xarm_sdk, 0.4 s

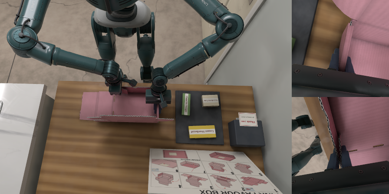R 395 22 46, -1 1 -100, 100 1 -1, 8. L 489 209 23, 44 1 -90, 2 -100 0, 9. Base. Camera 724 187 920, -32 -4 -95, -5 100 -3
right.set_servo_cartesian([394.9, 21.5, 45.5, -179.7, -0.6, 90.7])
right.set_gripper_position(63)
left.set_servo_cartesian([488.5, 209.5, 23.0, -179.9, -25.9, 0.9])
left.set_gripper_position(71)
base.move(0.0, 0.0, 0.0)

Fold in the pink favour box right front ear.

right.set_servo_cartesian([395.0, 21.6, 45.5, -179.4, -0.6, 91.2])
right.set_gripper_position(55)
left.set_servo_cartesian([488.4, 209.4, 21.0, -179.8, -26.4, 0.9])
left.set_gripper_position(59)
base.move(0.1, 0.0, 0.0)
